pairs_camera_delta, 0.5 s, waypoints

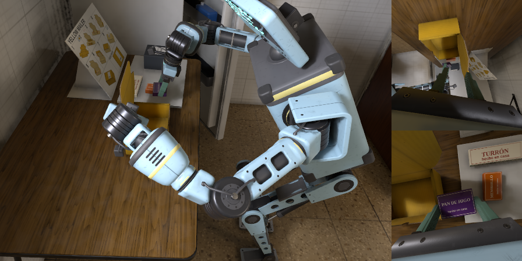R -141 -175 1286, -38 71 59, -7 -66 75, 78. L -199 -41 956, -12 -11 99, -90 -41 -15, 40. Base. Camera 1577, 8 -75 -65

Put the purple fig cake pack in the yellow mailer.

R: position x=-20 y=+85 z=-81 rotation rx=-0.5 ry=+1.7 rz=+1.6 grip=-2 | L: position x=-34 y=-24 z=+15 rotation rx=+16.2 ry=+8.4 rz=-19.8 | base forward=+0 left=+0 turn_left=+0.0
